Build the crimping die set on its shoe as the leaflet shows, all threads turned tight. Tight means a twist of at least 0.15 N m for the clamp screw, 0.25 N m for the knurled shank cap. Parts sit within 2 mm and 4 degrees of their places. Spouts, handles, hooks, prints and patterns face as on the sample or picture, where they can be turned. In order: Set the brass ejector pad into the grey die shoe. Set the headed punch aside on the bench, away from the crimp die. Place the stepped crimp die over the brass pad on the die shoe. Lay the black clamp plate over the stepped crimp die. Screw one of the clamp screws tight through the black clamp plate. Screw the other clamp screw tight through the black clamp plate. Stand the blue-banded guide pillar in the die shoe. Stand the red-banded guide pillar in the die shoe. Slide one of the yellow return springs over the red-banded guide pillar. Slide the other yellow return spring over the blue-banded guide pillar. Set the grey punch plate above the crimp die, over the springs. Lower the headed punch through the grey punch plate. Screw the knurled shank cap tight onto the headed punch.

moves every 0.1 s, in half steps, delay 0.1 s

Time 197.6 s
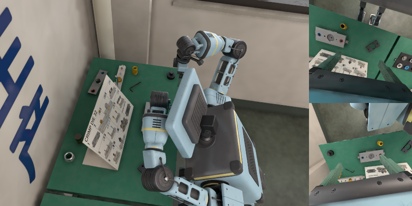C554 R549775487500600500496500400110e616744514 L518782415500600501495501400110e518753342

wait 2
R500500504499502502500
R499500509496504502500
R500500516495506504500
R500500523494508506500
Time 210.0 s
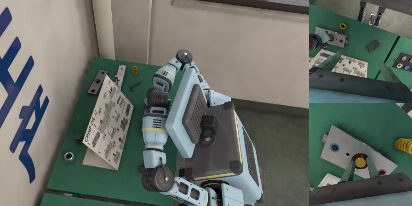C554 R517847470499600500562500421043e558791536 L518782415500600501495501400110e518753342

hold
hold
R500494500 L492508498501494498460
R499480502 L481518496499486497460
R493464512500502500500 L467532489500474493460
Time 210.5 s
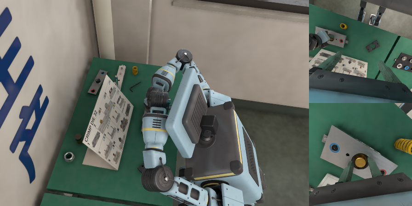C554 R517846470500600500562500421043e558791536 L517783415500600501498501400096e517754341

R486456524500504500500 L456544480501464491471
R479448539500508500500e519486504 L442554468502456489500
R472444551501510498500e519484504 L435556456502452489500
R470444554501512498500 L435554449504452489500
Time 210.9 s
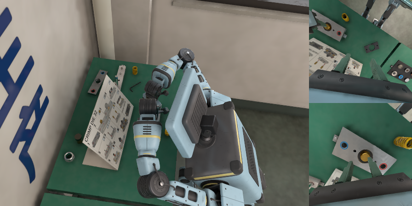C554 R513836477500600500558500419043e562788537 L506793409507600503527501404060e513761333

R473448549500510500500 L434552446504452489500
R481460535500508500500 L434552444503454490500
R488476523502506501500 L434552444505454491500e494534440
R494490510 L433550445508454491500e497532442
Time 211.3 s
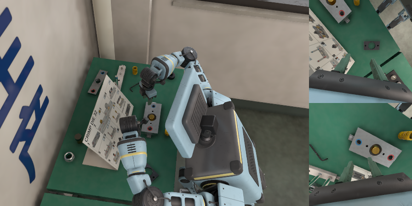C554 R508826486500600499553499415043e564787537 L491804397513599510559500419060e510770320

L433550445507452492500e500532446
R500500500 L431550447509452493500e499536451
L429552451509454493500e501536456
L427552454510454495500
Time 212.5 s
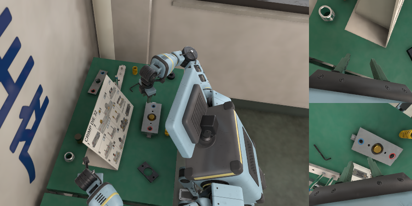C554 R507825487500600500552500415043e564787537 L441838371496591541599499510060e507794306

L469520493503484502500
L485508498
hold
hold
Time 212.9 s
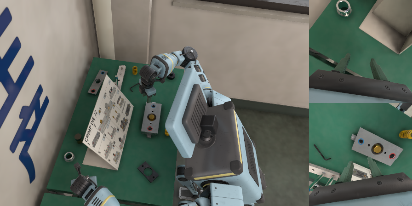C554 R507825487500600500552500415043e564787537 L435842370491590543598500520060e506795307

hold
L500500500500498500500
B505496498
B513488496
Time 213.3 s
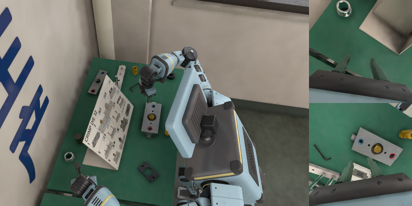C554 R508825487500600500552500415043e563787538 L435842370491590543598500521060e506795308

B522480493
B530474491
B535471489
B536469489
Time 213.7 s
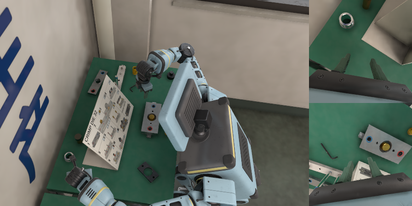C554 R500825499500600500550500413043e556787550 L425842384492590543598500519060e492795322

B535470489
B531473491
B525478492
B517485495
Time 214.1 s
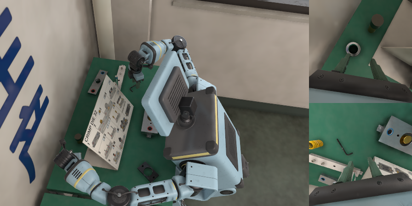C554 R489826516500600500547500412043e547787565 L410842403494590543599500516060e477795338

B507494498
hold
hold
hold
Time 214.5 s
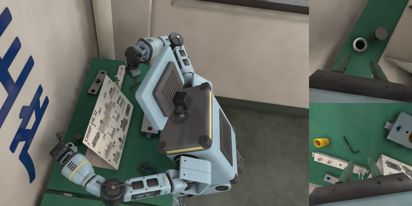C554 R487825519500600500547500412043e546787566 L408842407494590543599500515060e475795340

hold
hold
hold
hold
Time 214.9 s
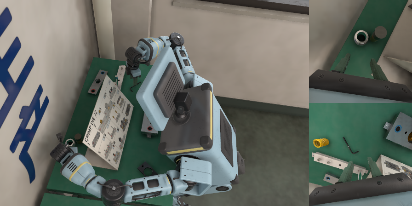C554 R487825519500600500547500412043e546787566 L408842407494590543599500515060e475795340

hold
L503492511506504501491
L508480526515508502500
L514466546527514502500
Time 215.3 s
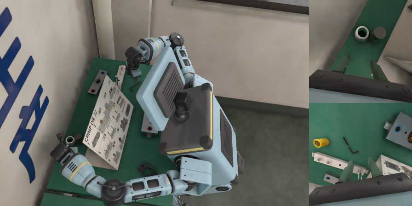C554 R487825519500600500547500412043e546787566 L409841409494589546599500513052e475796339

L516456566538520502500
L519452577544522501500
L520454580543522498500
L516466566536520498500
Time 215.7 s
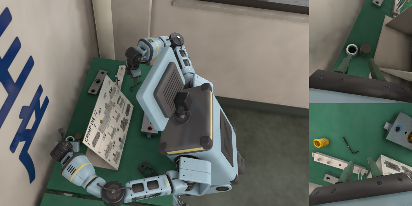C554 R487825519500600500547500412043e546787566 L412831423502572569600499498051e474801342

L511484544526514499500
L506508520
L503522507504502500500
L502518501
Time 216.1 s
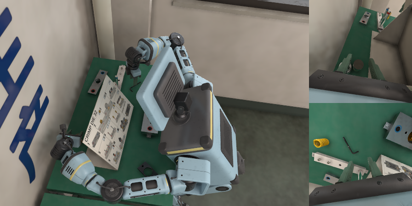C554 R487825519500600500547500412043e546787566 L415830431509561579599500489051e473806345

L500506500
hold
hold
hold
L500512500
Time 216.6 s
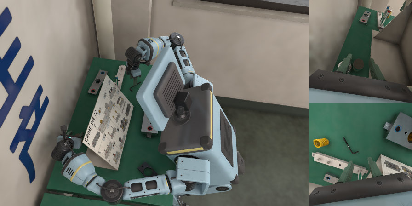C554 R487825519500600500547500412043e546787566 L415831431509561579599500489051e473806345

L502524501
L502528501
L500524500
L500522500
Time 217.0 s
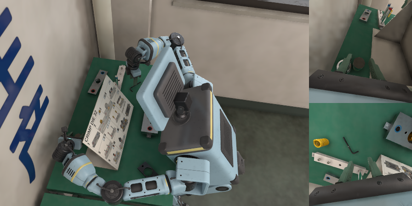C554 R487825519500600500547500412043e546787566 L415836431509561579599500489051e474809345

L500518500
hold
L500502500
hold
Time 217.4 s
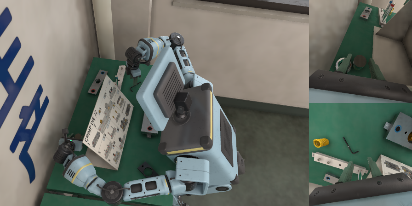C554 R487825519500600500547500412043e546787566 L415839431509561579599500489051e474810345

hold
L500500500500500500460
L500500500500500500460
L500500500500500500460
L500500500500500500490
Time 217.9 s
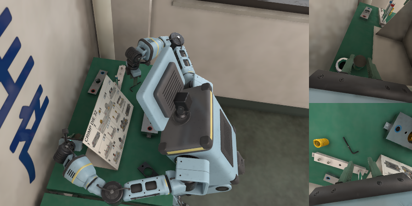C554 R487825519500600500547500412043e546787566 L415839431509561579599500489037e474810345

L500500500500500500490
L500500500500500500490
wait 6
L501486498
L500472496
L501458482
L505456465
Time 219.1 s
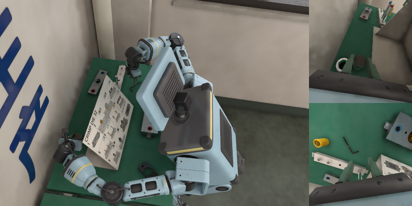C554 R487825519500600500547500412043e546787566 L415835431509561579599500489036e474808343

L508464437e511480451
L513474417e522486432
L518486404e527494425
L524490402
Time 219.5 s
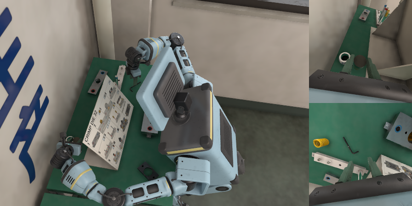C554 R487825519500600500547500412043e546787566 L417829416508561579599500489036e478805330

L540494407
L558498416
L572502427
L580502436
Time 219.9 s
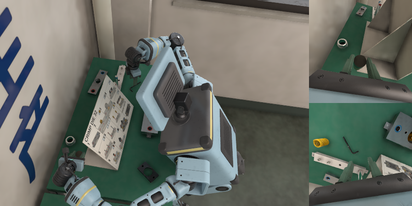C554 R487825519500600500547500412043e546787566 L427829396508561579599500489036e489807311

L585500444
L589500446e576494429
L590496447
L591494450
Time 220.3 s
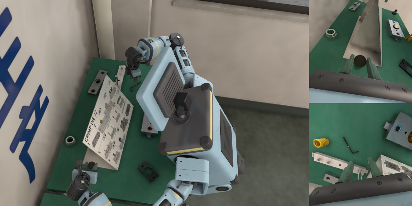C554 R487825519500600500547500412043e546787566 L446829384508561579599500489036e506806295

L589494453
L584496457
L567500466
L548506475
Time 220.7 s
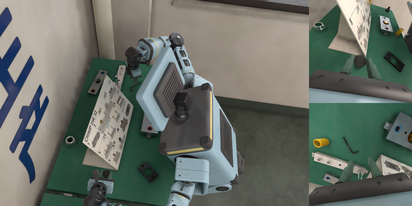C554 R487825519500600500547500412043e546787566 L464829374508561579599500489036e523805285

L527516486
L510520495
L503514499
hold
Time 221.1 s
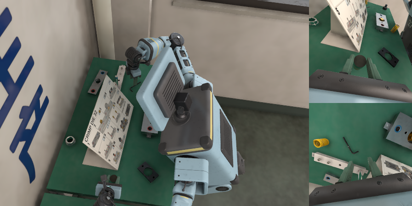C554 R487825519500600500547500412043e546787566 L469832371509560579599500489036e528805284

hold
hold
hold
L498510499
L499522502499500497500
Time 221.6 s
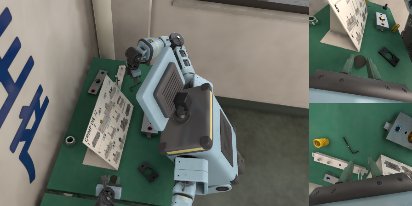C554 R487825519500600500547500412043e546787566 L470833371509561579599500489036e528805284

L499524502
L500518500
L501516498
L501514498
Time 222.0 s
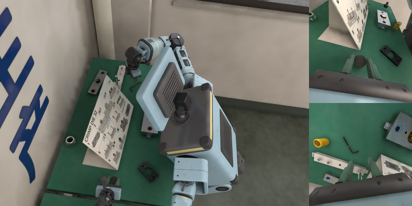C554 R487825519500600500547500412043e546787566 L469838372509561579599499489036e527806284

L500508500
hold
hold
L500500500500500500515
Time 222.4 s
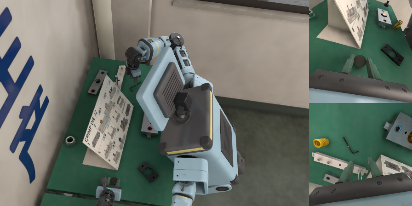C554 R487825519500600500547500412043e546787566 L469840371509561579599499489036e527806284

hold
hold
hold
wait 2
L500488500500500500509
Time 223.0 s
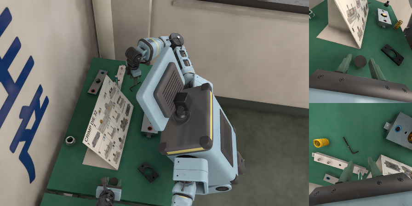C554 R487825519500600500547500412043e546787566 L469840371509561579599499489051e527806284

L499474502
L493468503
L483468509500498500500
L462476517500496500500e464492513
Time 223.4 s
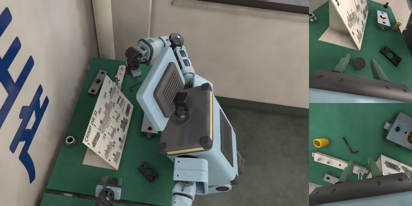C554 R487825519500600500547500412043e546787566 L468834372509561579599499489060e525806284

L442484526500496500500e446498524
L423490535500494500500e431504533
L411498542500492500500e423506542
L407500547499492502500
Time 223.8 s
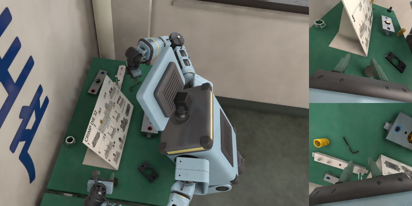C554 R487825519500600500547500412043e546787566 L455831378506561579600499493060e511806291

L406502551499490502500
L407504554502490501500
L409504555502490501500
L413506560499490502500e437496565
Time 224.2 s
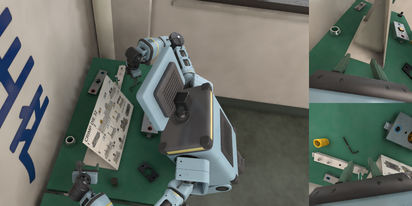C554 R487825519500600500547500412043e546787566 L434831389501561580600499499060e495808305

L417506564499490502500
L422504572499490502500
L428506578502490501500
L438506584502488501500
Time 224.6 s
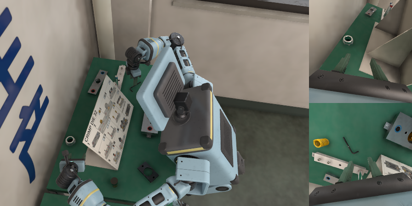C554 R487825519500600500547500412043e546787566 L417832404496561579600499506060e482807322

L445506588499490502500
L453506586499492502500
L461508580499492502500
L471514560502492501500
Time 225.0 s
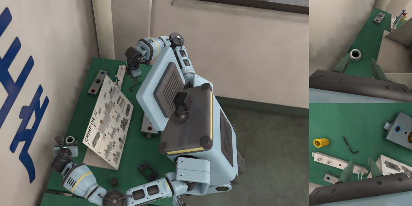C554 R487825519500600500547500412043e546787566 L406833423491561579599499512060e475807340

L482518538
L492526516
L497526505
L500518500
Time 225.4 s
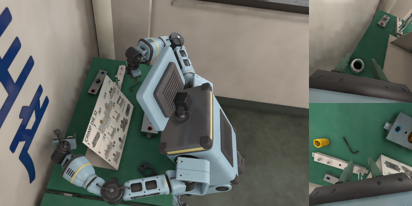C554 R487825519500600500547500412043e546787566 L402838430488560579599500515060e474810345

hold
hold
hold
hold
L502514501
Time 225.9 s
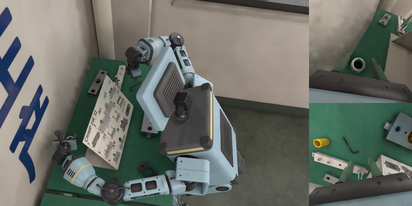C554 R487825519500600500547500412043e546787566 L402839430488560579599500515060e474810345

L502526501
L500528500
L500524500
L502522501
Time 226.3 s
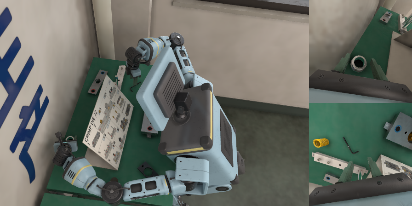C554 R487825519500600500547500412043e546787566 L402845430488560579599500515060e474813345

L500518500
L500510500
hold
hold
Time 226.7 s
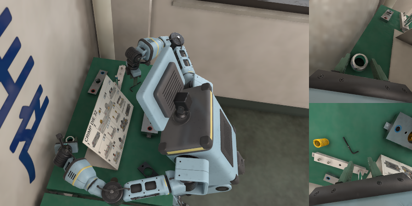C554 R487825519500600500547500412043e546787566 L402847430488560579599500515060e474814345

hold
L500500500500500500460
L500500500500500500460
L500500500500500500460
L500500500500500500490
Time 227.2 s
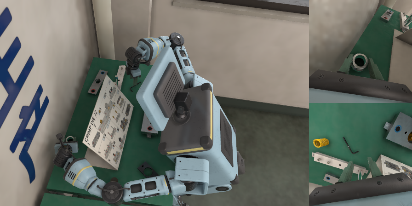C554 R487825519500600500547500412043e546787566 L402847430488560579599500515044e474814345

L500500500500500500490
L500500500500500500490
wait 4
L502486497
L505472491
L514464473499502502500e503476467
L527466451500506500500e512478444
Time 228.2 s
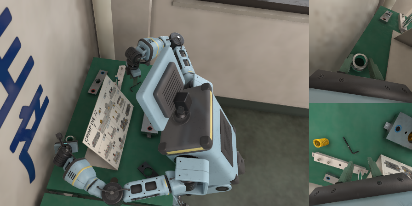C554 R487825519500600500547500412043e546787566 L404843427489561579599500514044e474811342

L542466430500510500500
L551466419500512500500
L556466415502514501500
L560468412501514498500
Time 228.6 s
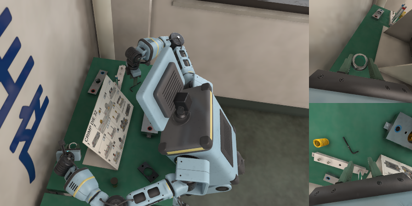C554 R487825519500600500547500412043e546787566 L414836411495561579600500506044e481809324

L563470414501514498500
L567468416500514500500
L574470421500516500500
L578468425500516500500e554488437
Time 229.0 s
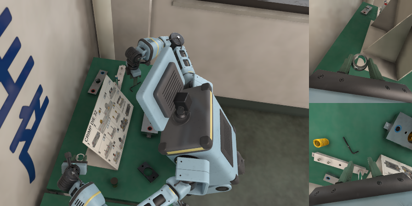C554 R487825519500600500547500412043e546787566 L429829393503561579600500496044e492807308

L582472433500518500500e556488442
L589470441500518500500e558488446
L599472457501520498500e560492450
L604474474501522498500e555494459
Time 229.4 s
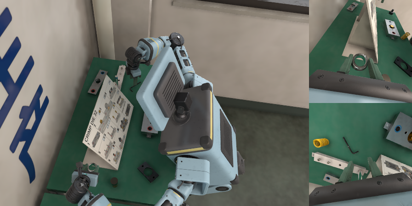C554 R487825519500600500547500412043e546787566 L448824380513561578599500483044e505805296

L606480503501522498500e545494469
L603486527500522500500e527492482
L594492550500520500500
L584496567501518498500
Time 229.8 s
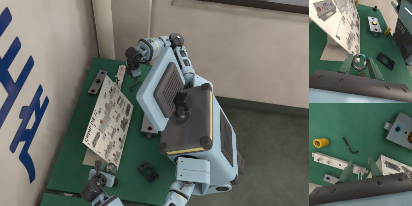C554 R487825519500600500547500412043e546787566 L471821385525561575595500468044e511803291

L575502580501516498500
L567504587502514501500
L557506591502512501500
L554508593502510501500e444496546
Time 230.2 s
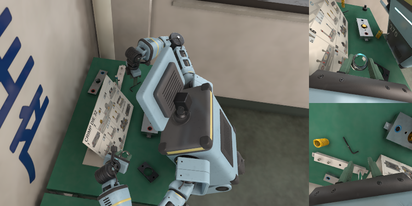C554 R487825519500600500547500412043e546787566 L485822403533561572591500458044e503805297

L551508594501510498500e439494554
L550508595501510498500e435496566
L546510598500508500500e434496575
L543510599502508501500e437496581
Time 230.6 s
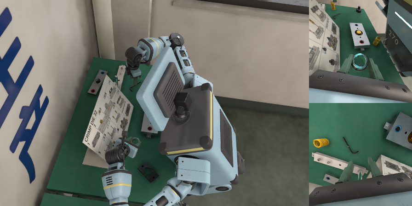C554 R487825519500600500547500412043e546787566 L496824424539561569588499452044e489803311

L543510599502508501500e441490590
L541510599502508501500
L541510599500506500500
L541512599501506498500
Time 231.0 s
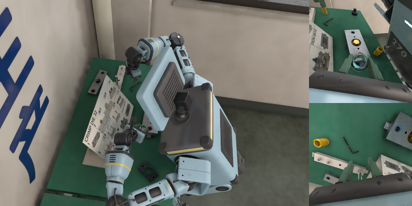C554 R487825519500600500547500412043e546787566 L506827446543561567584500446044e477802333

L540512601503506499500e468492611
L537514597502506501500e477486608
L531514584500506500500
L525516567500504500500
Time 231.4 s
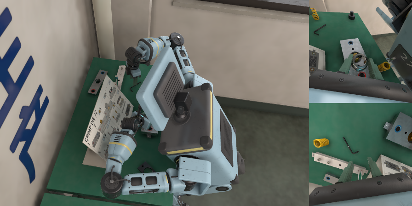C554 R487825519500600500547500412043e546786566 L515830466547561564581500442044e472800355

L515524542
L506524520
L500516507
hold
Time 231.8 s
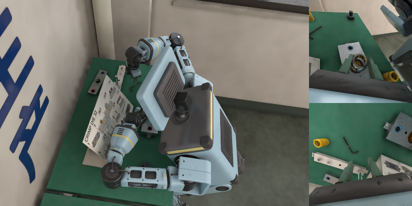C554 R487825519500600500547500412043e546786566 L517835472547561564581500441044e471802362

hold
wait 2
L497508501
L495516501497502501500
L495518501
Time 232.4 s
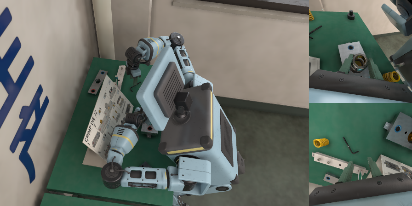C554 R487825519500600500547500412043e546786566 L516837472547561564581500441044e471803362

L497516501
L500514500
L500514500
L500514500
